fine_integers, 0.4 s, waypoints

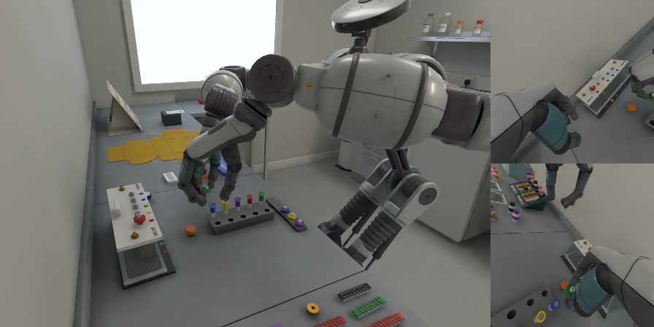R 695 255 139, -2 -1 -100, 67 74 -2, 10, tips 21 36 153, 23 79 154, 9 55 80. L 684 489 246, 0 0 -100, -100 0 0, 26, tips 22 -35 153, 34 -81 155, 9 -81 155. Base. Camera 704 1020 544, -15 -90 -40, -99 16 1
69501,25501,13869,-11308,-29200,256,1038,2132,3638,15279,2330,7910,15424,891,5522,7961,68394,48904,24611,-22168,22230,68,2605,2169,-3467,15287,3357,-8120,15471,911,-8103,15477,0,0,0

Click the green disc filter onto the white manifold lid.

83950,29672,15788,-7786,-30363,57,0,2234,4634,15054,2446,6944,15149,886,5514,8039,68379,48914,24645,-22169,22237,51,2630,2177,-3465,15289,3360,-8116,15473,913,-8098,15480,-3,2,-2
